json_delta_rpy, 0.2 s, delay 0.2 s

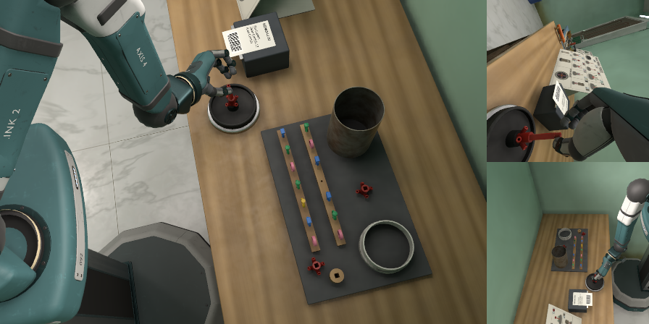R 432 326 123, 56 0 -83, 29 94 19, 23, tips 15 29 124, 21 64 125, 4 69 121. Base. Camera 418 -187 945, 1 36 -93, 97 -22 -8

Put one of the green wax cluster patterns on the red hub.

{"arm": {"position": {"x": -0.4, "y": 0.3, "z": 1.2}, "grip": 0.27, "middle": {"middle_x": 0.0, "middle_y": 1.4, "middle_z": 1.2}}}
